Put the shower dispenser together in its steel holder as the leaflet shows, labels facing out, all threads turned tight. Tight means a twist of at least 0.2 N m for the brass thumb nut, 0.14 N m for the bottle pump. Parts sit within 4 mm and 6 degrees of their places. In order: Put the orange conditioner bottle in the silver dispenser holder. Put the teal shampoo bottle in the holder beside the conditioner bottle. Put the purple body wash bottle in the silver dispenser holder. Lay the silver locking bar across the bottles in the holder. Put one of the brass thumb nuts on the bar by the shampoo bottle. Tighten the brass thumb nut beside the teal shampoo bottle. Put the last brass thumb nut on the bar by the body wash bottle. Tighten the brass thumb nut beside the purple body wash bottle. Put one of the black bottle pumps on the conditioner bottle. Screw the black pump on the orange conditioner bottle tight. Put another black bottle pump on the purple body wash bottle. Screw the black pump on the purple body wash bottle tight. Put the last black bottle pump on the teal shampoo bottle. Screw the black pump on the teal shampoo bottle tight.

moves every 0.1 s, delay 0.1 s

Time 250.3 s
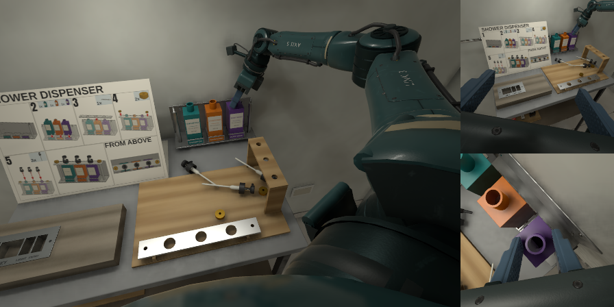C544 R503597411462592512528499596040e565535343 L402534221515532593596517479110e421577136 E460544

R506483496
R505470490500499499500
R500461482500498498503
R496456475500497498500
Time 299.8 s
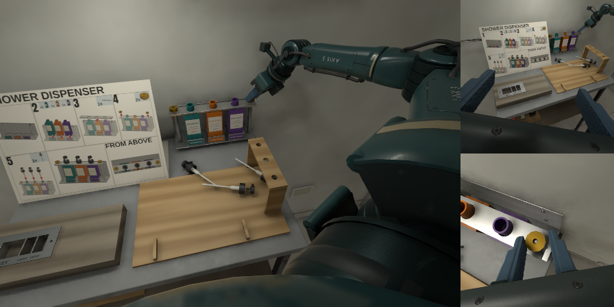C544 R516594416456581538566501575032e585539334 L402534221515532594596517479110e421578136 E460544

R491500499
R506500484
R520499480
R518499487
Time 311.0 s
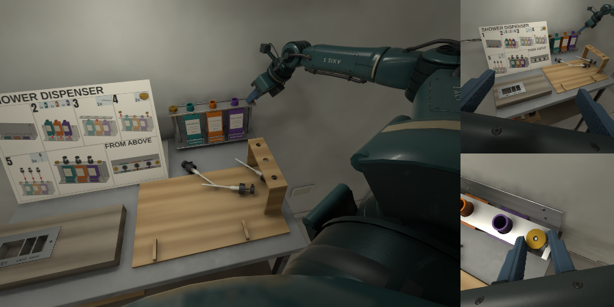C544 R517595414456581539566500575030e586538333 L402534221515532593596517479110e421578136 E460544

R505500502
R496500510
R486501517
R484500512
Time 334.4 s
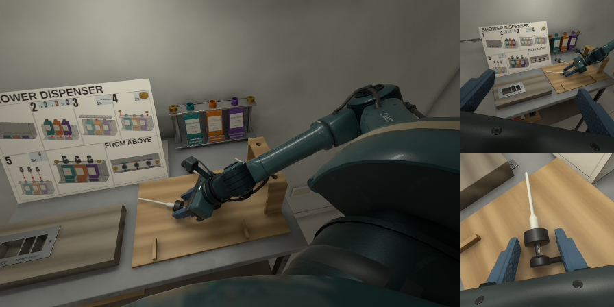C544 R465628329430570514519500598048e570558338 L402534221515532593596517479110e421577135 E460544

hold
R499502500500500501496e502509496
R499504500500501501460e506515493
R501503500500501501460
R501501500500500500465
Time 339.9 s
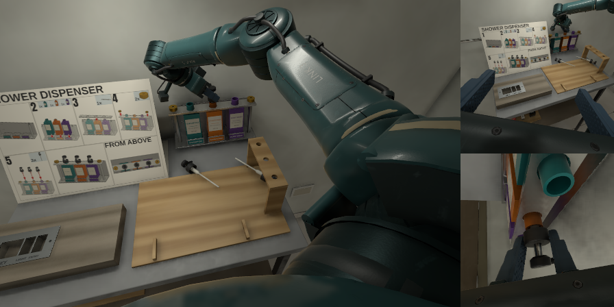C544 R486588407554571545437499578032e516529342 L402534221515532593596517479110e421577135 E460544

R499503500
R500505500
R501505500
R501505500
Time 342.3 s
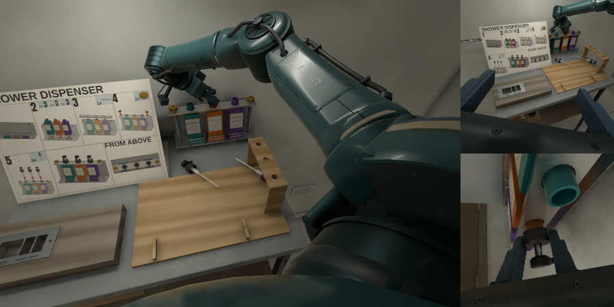C544 R486591407554571545437499578032e516530342 L402534221515532593596517479110e421577135 E460544

hold
hold
R500500500500500500514
hold
hold
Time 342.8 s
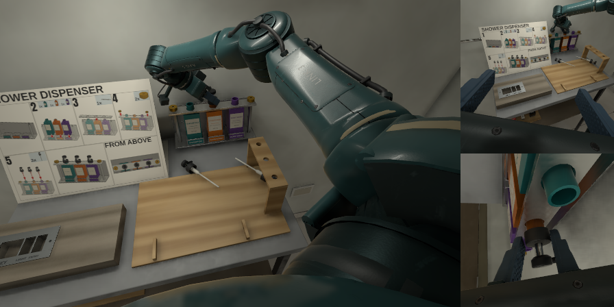C544 R486591407554571545437499578040e516531342 L402534221515532593596517479110e421577135 E460544

hold
hold
hold
R495494496
R490487492500499500496
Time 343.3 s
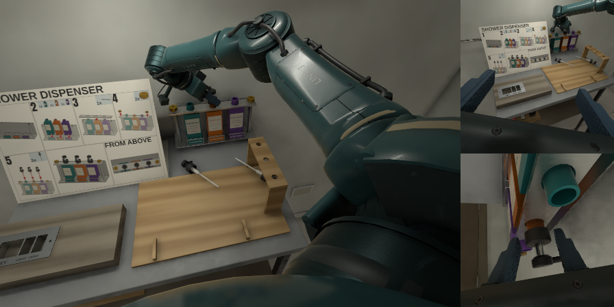C544 R486591407554571545437499578046e516530342 L402534221515532593596517479110e421577135 E460544

R489483490499494500500
R493482490498487501489
R499487494497478501500
R502492497497470501490
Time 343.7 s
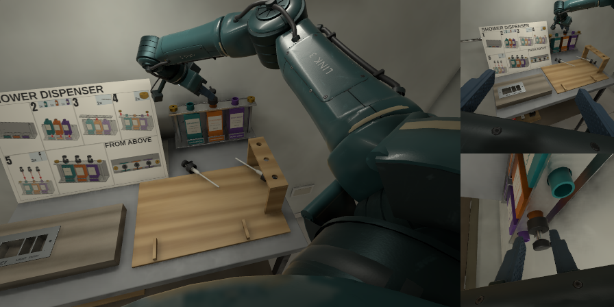C544 R482584403547572551427500568033e519525342 L402534221515532593596517479110e421577135 E460544

R503495497496466501500e551490505
R503495497496466501490e554499503
R504495497496466501500
R505495496496466501493
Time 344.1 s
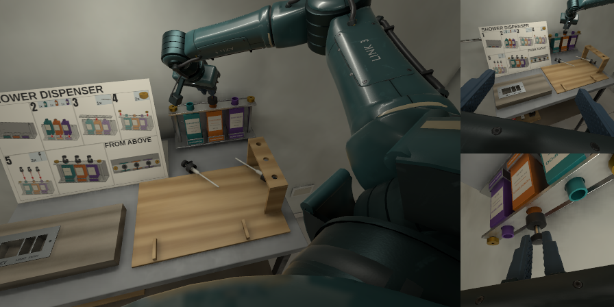C544 R483581402517576563403502524014e540520344 L402533221515532593596517479110e421577135 E460544

R505495495495466501500
R504495495495467501494
R503496496497473501500
R503497496498481501500
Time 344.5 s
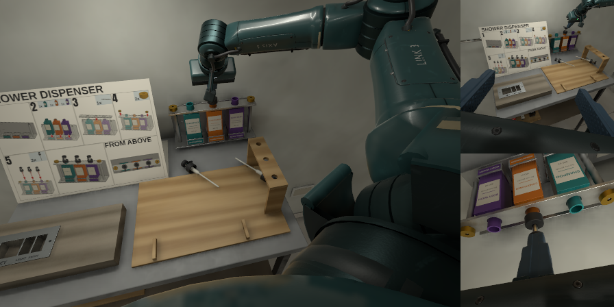C544 R485579400486580558403501475000e561522342 L402533221515532593596517479110e421577135 E460544

R501498498499490501500
hold
R500501500
hold
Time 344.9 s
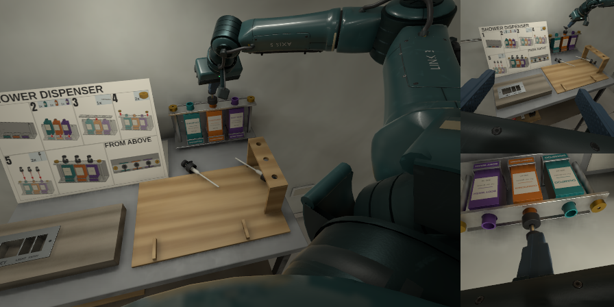C544 R486578399477581555407500462000e567524340 L402533221515532593596517479110e421577135 E460544

hold
hold
R493500509
R487501517
R484501521
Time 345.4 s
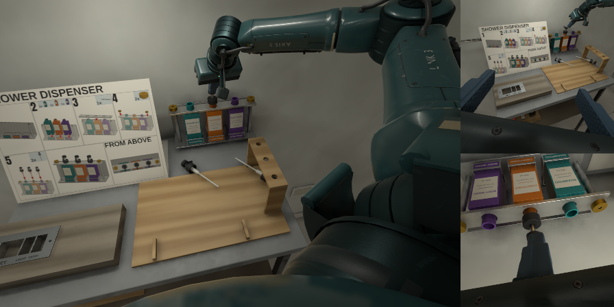C544 R485579400478581555407500462000e566524341 L402533221515532593596517479110e421577136 E460544

R484501521e475495506
R485500520
R486500519500500500500
R492507511
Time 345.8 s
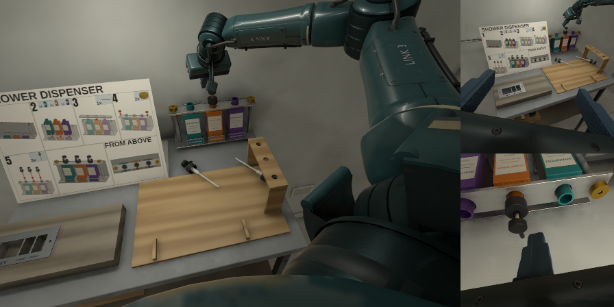C544 R478579409478581555407500463000e555522343 L402534221515532593596517479110e421577135 E460544

R497512504
R501514500
R501515500
R504511505
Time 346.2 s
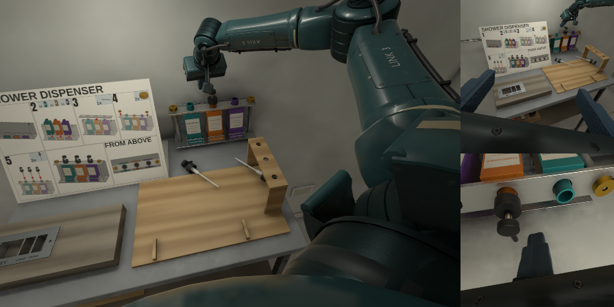C544 R476583412478581554407500463000e552524344 L402534221515532593596517479110e421577135 E460544

R509506511
R517503512
R524501510
R526500501
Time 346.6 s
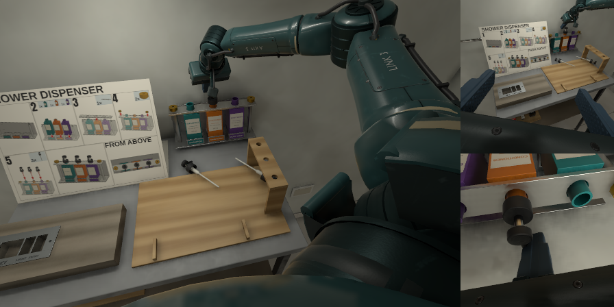C544 R480587416478581554407500462000e553526345 L402534221515532593596517479110e421577135 E460544

R525500492
R521500484
R516501479
R508501475
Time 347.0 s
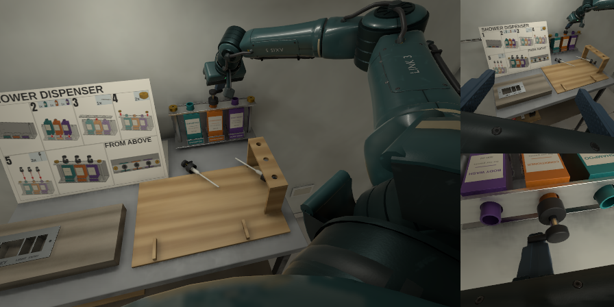C544 R490587413478581554407500462000e564527342 L402534221515532593596517479110e421577135 E460544

R501501473
R490500476
R481501482e489493503
R473501490
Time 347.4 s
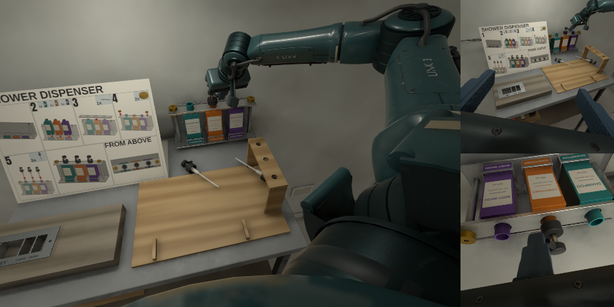C544 R491587403478581555407500463000e569528340 L402533221515532593596517479110e421577135 E460544

R471500498
R475499508
R480499517
R487500523
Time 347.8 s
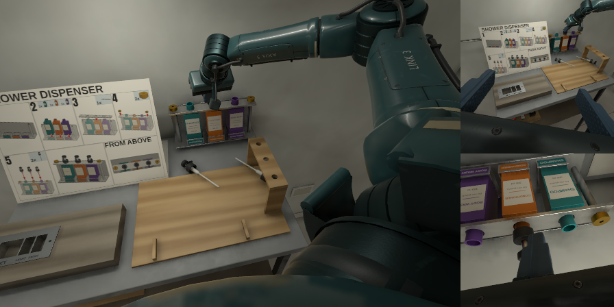C544 R480587401478581554407500463000e559525343 L402533221515532593596517479110e421577135 E460544

R493500526
R503499526
R512500524
R521501518
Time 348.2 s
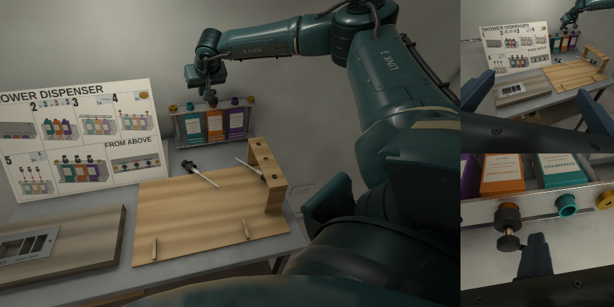C544 R477587412478581554407500462000e552526345 L402533221515532593596517479110e421577135 E460544

R526500511
R527500499
R524501488
R519501481
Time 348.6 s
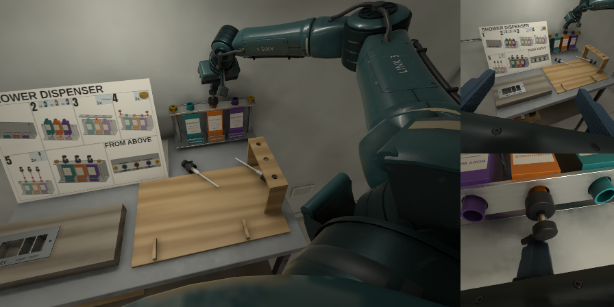C544 R486587416478581554407500462000e559527344 L402533221515532593596517479110e421577135 E460544

R512501477e521499493
R505501474e515497494
R498501473
R487501478
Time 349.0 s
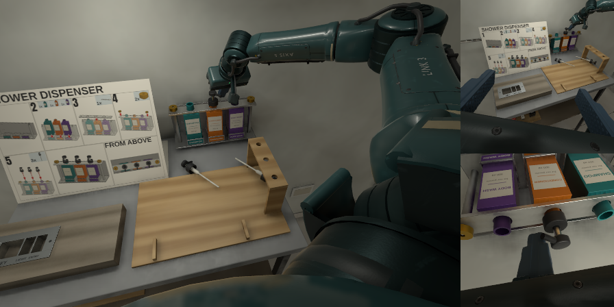C544 R492587407478581555407500463000e569527341 L402534221515532593596517479110e421577135 E460544

R478500485
R472501493
R471500501
R476499511
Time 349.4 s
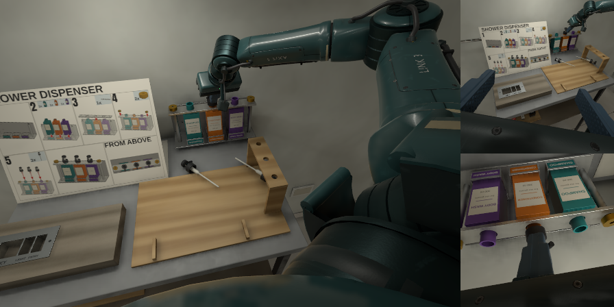C544 R484588400478581555407500463000e564526342 L402533221515532593596517479110e421577135 E460544

R482499519
R489500525
R496500527
R506499526
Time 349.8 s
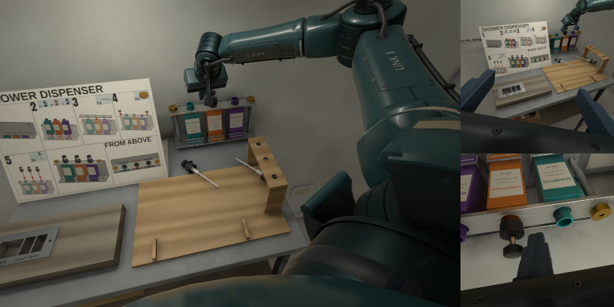C544 R476588407478581554407500463000e554526344 L402533221515532593596517479110e421577135 E460544

R516500522
R525501515
R528500507
R526500496e524497494
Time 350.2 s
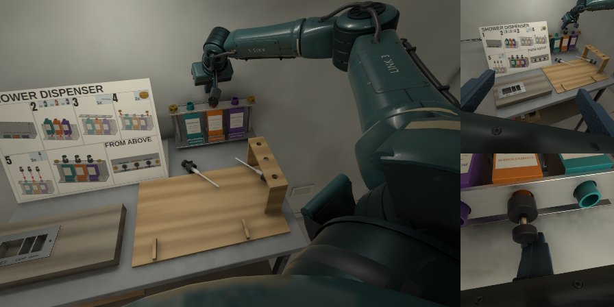C544 R482588416478581554407500462000e555528345 L402533221515532593596517479110e421577135 E460544

R522501485
R515501478
R510501476
R505502478
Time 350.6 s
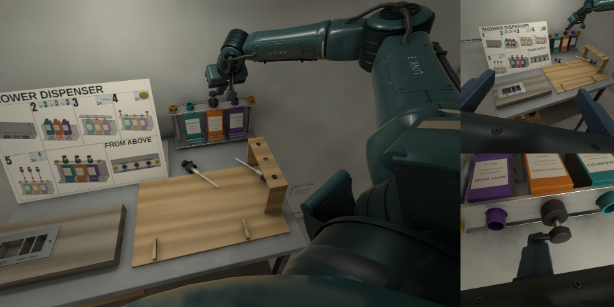C544 R491588412478581555407500462000e565527342 L402534221515532593596517479110e421577135 E460544

R501501483
R499500490
hold
hold
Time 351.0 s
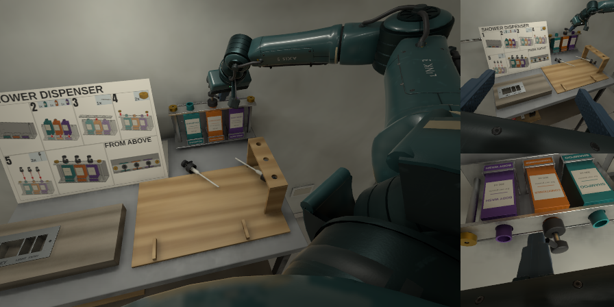C544 R492588404478581555407500463000e570528340 L402534221515532593596517479110e421577135 E460544

hold
R499500499
R498500497
R496500496
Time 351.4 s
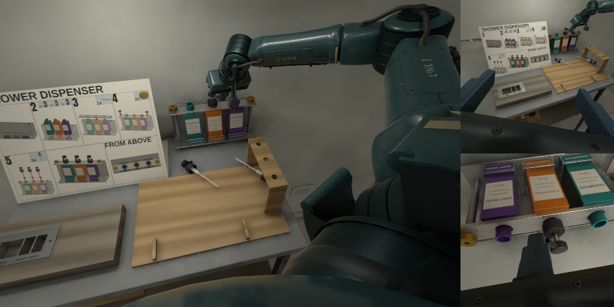C544 R492588404478581554407500463000e570528340 L402534221515532593596517479110e421577135 E460544

R496500496
R495500496
R495500495
R494500495
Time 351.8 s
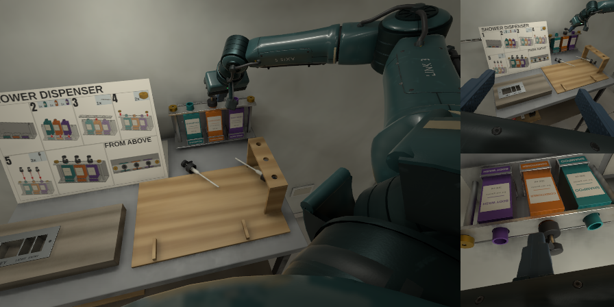C544 R491588402478581555407500463000e569528340 L402533221515532593596517479110e421577135 E460544

R494500495
R494500496
R494500495
R494500495
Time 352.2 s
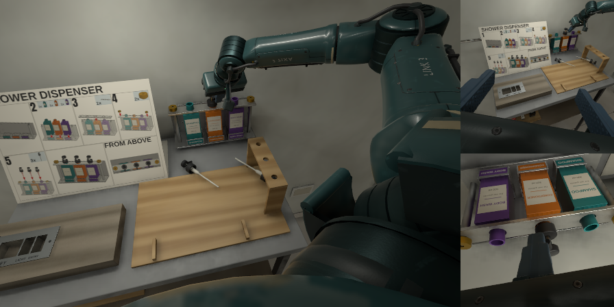C544 R489588402479581555407500463000e568528341 L402533221515532593596517479110e421577135 E460544

R493500495
R492500495
R491500494499498500500
R491500494
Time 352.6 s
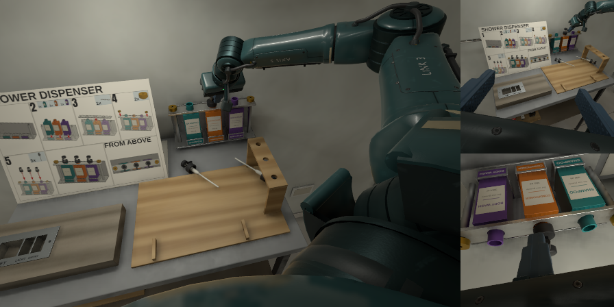C544 R488588401479581555407501464000e567527341 L402533221515532593596517479110e420577135 E460544

R490500494
R499500498500499500500
hold
hold
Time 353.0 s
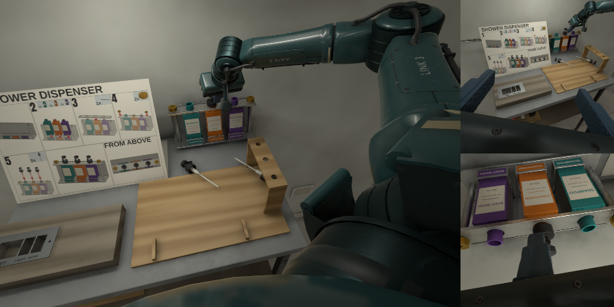C544 R489588401480581555407501464000e567527341 L402533221515532593596517479110e421577135 E460544

hold
hold
hold
R501493492499498501500
R504487488499499501510
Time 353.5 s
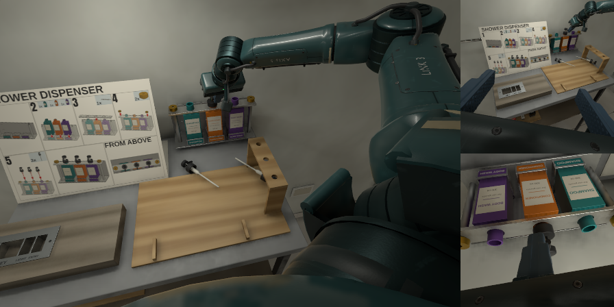C544 R489588401480581555407501464000e567527341 L402533221515532593596517479110e421577135 E460544

R505484484499504501506
R506488482498511500511
R504499483495522500500
R501509484493532500512
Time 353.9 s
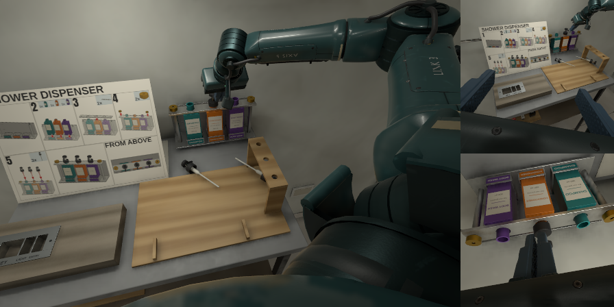C544 R491583395483582555405500470008e571526340 L402534221515532593596517479110e421577136 E460544

R498516483492537500500
R497518482492538500509e460495510
R497518481492538501500e462498508
R497517480493538502509e466502506
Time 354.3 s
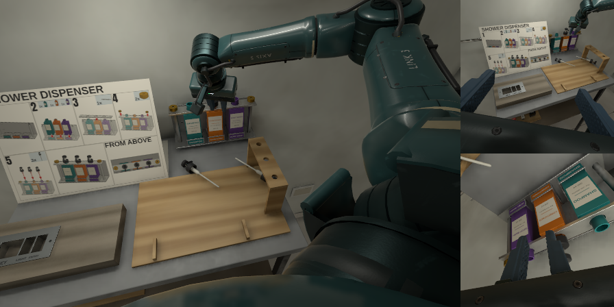C544 R491589387509587548402499522028e557524343 L402534221515532593596517479110e421577135 E460544

R496518479494538503500
R494517480495538505509
R493517480495538506500
R493517480495538506506
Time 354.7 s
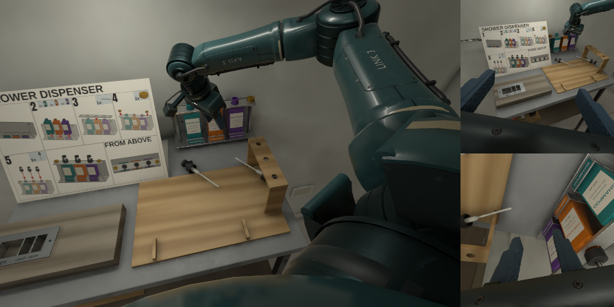C544 R489596379527592529430498572046e545526345 L402533221515532593596517479110e421577135 E460544

R492517480496538506500
R492517480497538506500
R491517480499538506500
R490517481501538507500e499506501
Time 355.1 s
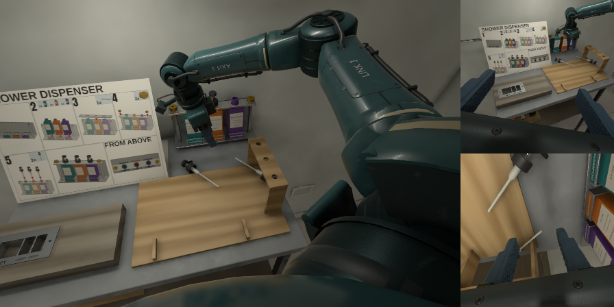C544 R486604370528596506481499598052e540531346 L402533221515532593596517479110e421577135 E460544

R490517482501538507500
R490517483501537507500
R489518486501535506500
R488518492502530506500
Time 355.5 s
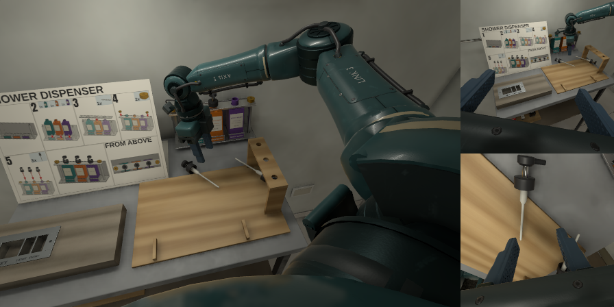C544 R481612362518598494537499593052e541535346 L402534221515532593596517479110e421577135 E460544

R486520499501518504500
R485521506
R487518508500501500500
R490514507
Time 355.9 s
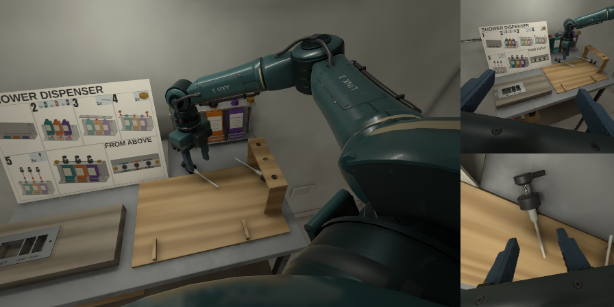C544 R475620361510599491562500579052e538540346 L402534221515532593596517479110e421577135 E460544

R495507504
hold
hold
hold
hold
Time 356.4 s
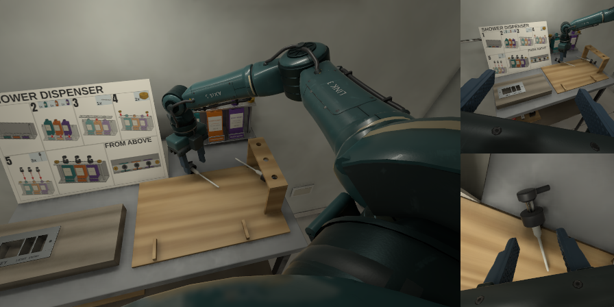C544 R473624362510599492562500578052e534542346 L402534221515532593596517479110e421577135 E460544

R493510507500500501497
R487519512501500501492
R487519511501500501500
R490513508
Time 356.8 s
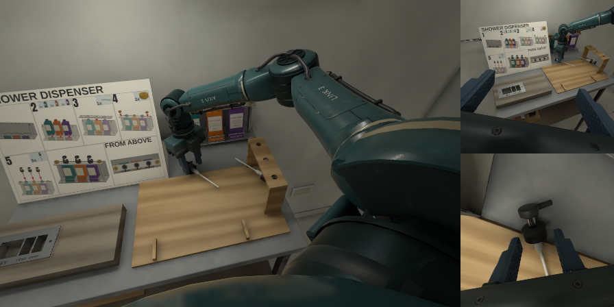C544 R469629366510599492562500578044e530545345 L402534221515532593596517479110e421577135 E460544

R495507504
hold
hold
R500500500500500500460
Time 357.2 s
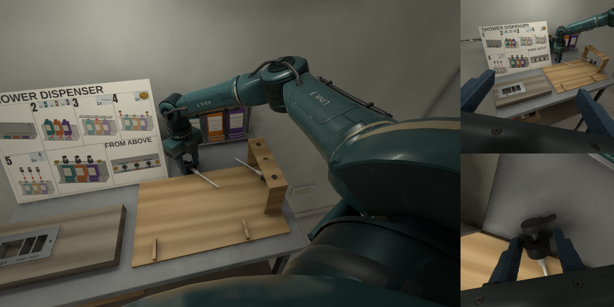C544 R467632367509599492562500579044e527548345 L402534221515532593596517479110e421577135 E460544

R500500500500500500460
R500500500500500500460
hold
hold
